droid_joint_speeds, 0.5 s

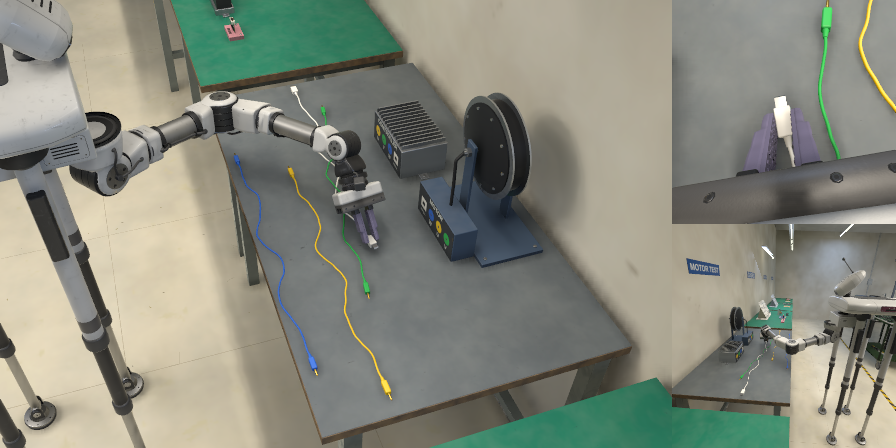R joints -32 83 85 92 76 61 32, 784 -271 30, 3 -64 -77, -100 -6 1, 16. Torso joints 531. Base. Camera 249 -1373 1222, 27 67 -69, 92 -38 -1

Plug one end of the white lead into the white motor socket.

[-0.10, 0.27, 0.05, 0.27, 0.40, -0.22, -1.08, 1.00, 0.006, 0.000, 0.000, 0.000]
